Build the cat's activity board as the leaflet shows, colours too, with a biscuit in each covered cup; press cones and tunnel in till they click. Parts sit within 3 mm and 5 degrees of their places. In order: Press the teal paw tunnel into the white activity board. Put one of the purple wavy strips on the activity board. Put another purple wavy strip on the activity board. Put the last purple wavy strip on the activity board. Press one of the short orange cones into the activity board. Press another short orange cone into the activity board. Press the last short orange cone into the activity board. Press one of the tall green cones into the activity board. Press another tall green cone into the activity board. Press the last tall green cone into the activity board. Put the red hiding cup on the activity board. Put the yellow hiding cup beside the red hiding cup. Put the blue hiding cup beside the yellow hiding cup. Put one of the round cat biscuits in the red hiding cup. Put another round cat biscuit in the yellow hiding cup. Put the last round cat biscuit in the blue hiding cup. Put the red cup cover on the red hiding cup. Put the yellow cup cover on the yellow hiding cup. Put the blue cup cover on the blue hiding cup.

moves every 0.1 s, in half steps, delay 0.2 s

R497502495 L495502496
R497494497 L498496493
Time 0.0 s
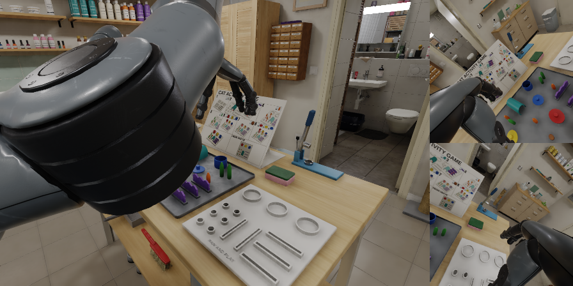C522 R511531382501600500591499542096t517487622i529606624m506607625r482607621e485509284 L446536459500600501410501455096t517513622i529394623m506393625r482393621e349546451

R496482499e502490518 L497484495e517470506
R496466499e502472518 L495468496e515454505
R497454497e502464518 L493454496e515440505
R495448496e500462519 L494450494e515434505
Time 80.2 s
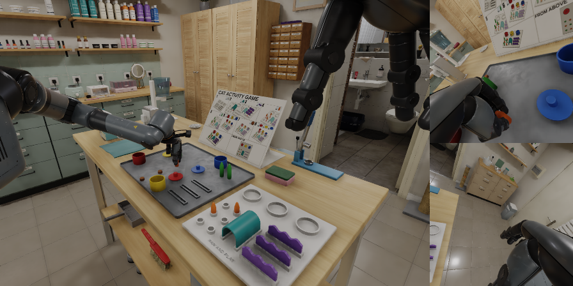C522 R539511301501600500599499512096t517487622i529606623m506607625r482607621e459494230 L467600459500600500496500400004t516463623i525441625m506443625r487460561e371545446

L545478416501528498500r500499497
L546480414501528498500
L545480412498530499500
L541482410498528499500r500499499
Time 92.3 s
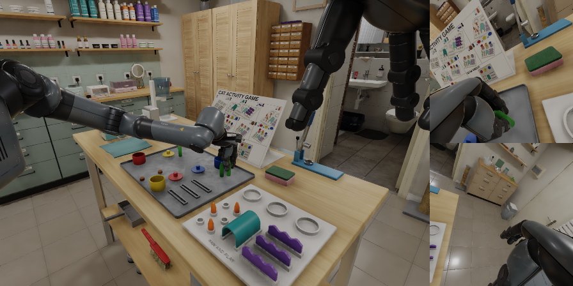C522 R539511301501600500599499512096t517487622i529606623m506607625r482607621e459493230 L517591428501600501453501412005t516465623i524442625m506444624r487460559e414552437

L487496401500528500500t505468485r500499499e534510476
L486502404500528500500t504473489i499517493m500514492
L488508418498524499500r500499499
L491514434498520499500
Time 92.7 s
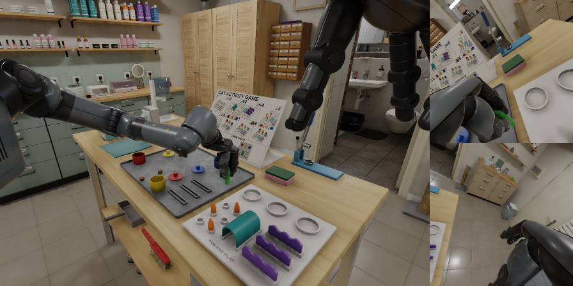C522 R539511300501600500599499512096t517487622i529606623m506607625r482607621e459494230 L515589407501600501435501424005t516465623i524442625m506445624r487458557e416554434

L493520459499514502500
L494522479500508500500
L496514492t505473489
L496506499
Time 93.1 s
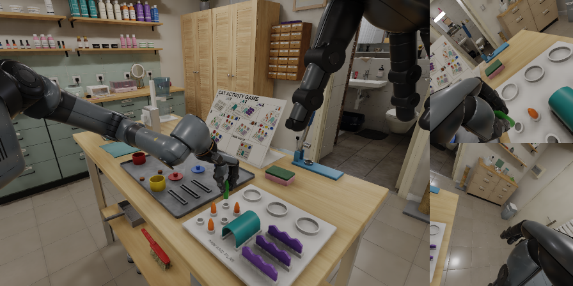C522 R539511300501600500599499512096t517487622i529606623m506607625r482607621e459493230 L514592394500600501426500433005t516465623i524442625m506444624r486457556e417557432

hold
hold
L493508496501500496500
L491512495503500492500
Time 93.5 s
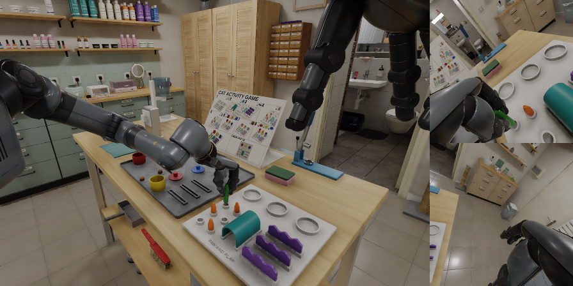C522 R539511301501600500599499512096t517487622i529606623m506607625r482607621e459494230 L514593394501600500425501433005t517465623i524442625m506445624r486457556e417557432

L492512497503500492500
L497510501
L499510504
L497508503
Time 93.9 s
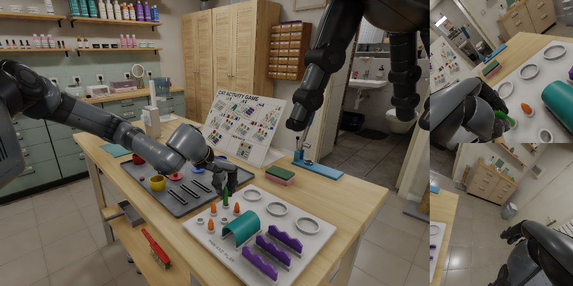C522 R539511300501600500599499512096t517487622i529606623m506607625r482607621e459494230 L513596393505600502425505434005t517465623i524442625m506445624r486457556e416558432

L497506503
L497504501
L496504499
L495506496
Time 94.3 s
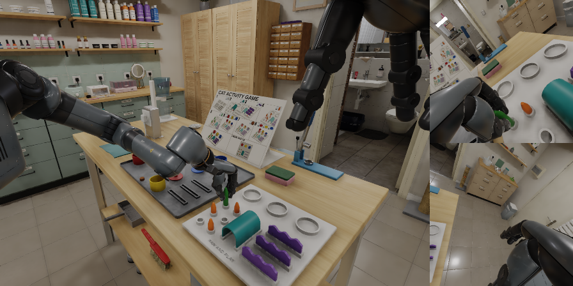C522 R539511300501600500599499512096t517487622i529606623m506607625r482607621e459494230 L514597394505600502425505433005t517465623i524442625m506445624r486457556e415558432

hold
hold
hold
L496512499i499518492
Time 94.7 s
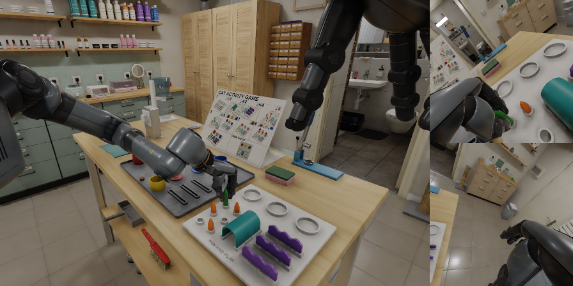C522 R539511301501600500599499512096t517487622i529606623m506607625r482607621e459494230 L513598394505600502426505433005t517465623i524442625m506445624r486457556e415558432

L496524499
L496528499
L494534498t505469486i498520491m500516491e519502487
L496534499t505464482
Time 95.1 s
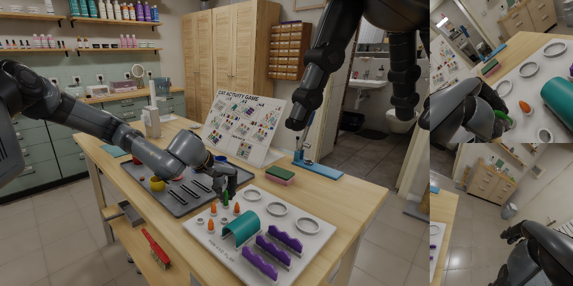C522 R539511300501600500599499512096t517487622i529606623m506607625r482607621e459493230 L513599394506600502426506433005t517466623i524442624m506445624r486457556e415559431

L496532499t506461479i498522490m500518489
L496522499
L496510499
L496502499m500519489
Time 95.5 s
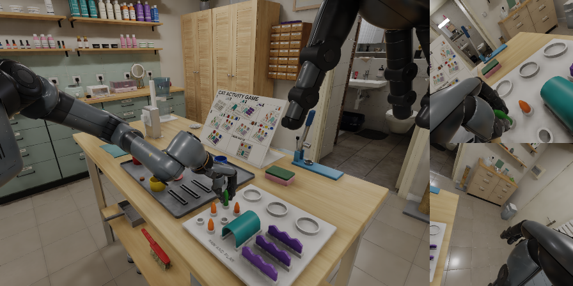C522 R538511300501600500599499512096t517487622i529606623m506607625r482607621e459494230 L513599394507600503426507433005t517465623i524442625m506444624r486457556e415558432

L496496499
L496494499
Lt505465481i498522490m500518489
Lt505464481m500519489
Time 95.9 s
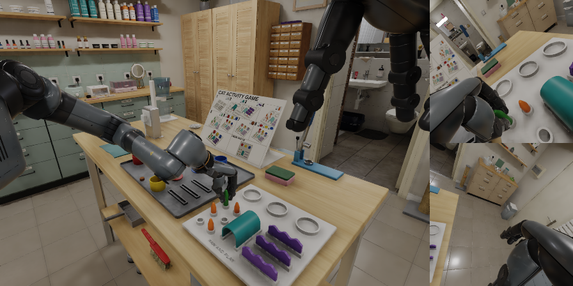C522 R540511301501600500599499512096t517487622i529606623m506607625r482607621e459494230 L513599394505600502426505433005t517464623i525442625m506444624r486457556e415558432

L496496499t506462479i498523489m500520488
L496496501t504471487i499518493m500515492
R494500498 Lt501489497i499506498m500505498
Lt500501500i500499500m500499500
Lt500501500i500499500m500498500
Lt500501500i500498500m500498500
Lt500501499i500498499m500498499
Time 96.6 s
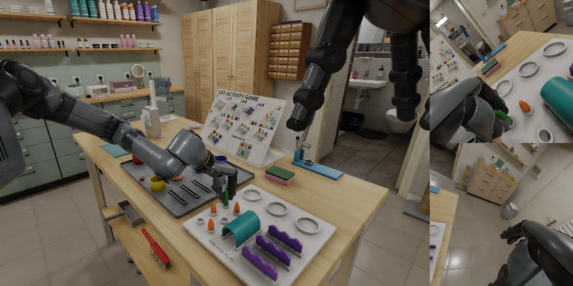C522 R540511300501600500599499512096t517487622i529606623m506607625r482607621e459493230 L513598394505600502426505433009t517467623i525440625m506442625r486457556e415558432

Lt500505499i500495499m500493499r500501502
Lt500507500i501494500m500492500r500501505
Lt500505501i500496500m500494500r500503506
L497502497t500502501r500502506
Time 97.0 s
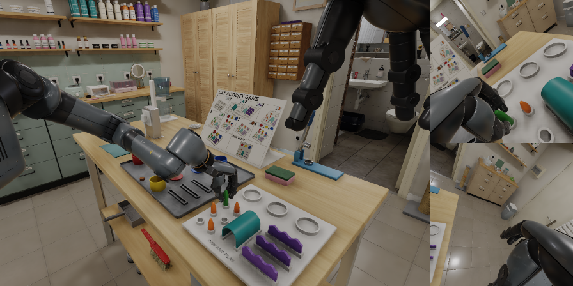C522 R539511301501600500599499512096t517487622i529606623m506607625r482607621e459493230 L513598394505600502426505433018t517471623i525435625m506436624r487458558e415558432

L497500497r500501505
L498488499r500500504
L497472501
L496454501
